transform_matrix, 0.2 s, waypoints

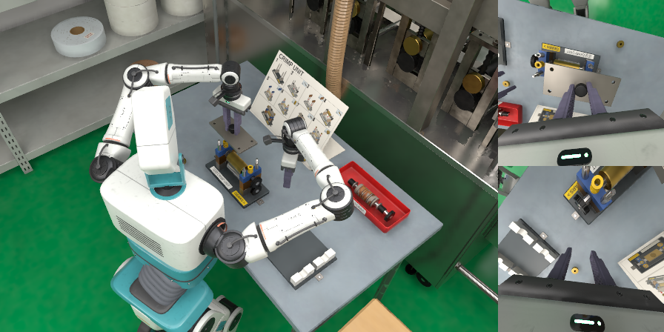R 470 -171 134, 0 1 -100, 93 36 0, 46. L 489 86 221, 1 0 -100, -4 100 0, 29. Base. Camera -440 -624 1422, 53 36 -77, 57 -82 0
right matrix: -0.356 0.935 -0.001 0.470 0.935 0.356 0.007 -0.171 0.007 0.001 -1.000 0.134; gripper: 0.046
left matrix: -0.999 -0.038 0.006 0.489 -0.038 0.999 0.005 0.086 -0.006 0.005 -1.000 0.221; gripper: 0.029
base: 0.000 0.000 0.000

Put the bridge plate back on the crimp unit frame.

right matrix: -0.505 0.863 0.003 0.479 0.863 0.505 0.000 -0.201 -0.002 0.003 -1.000 0.114
left matrix: -0.999 -0.036 0.003 0.461 -0.036 0.999 0.001 0.055 -0.003 0.001 -1.000 0.221; gripper: 0.019
base: 0.000 0.000 0.001
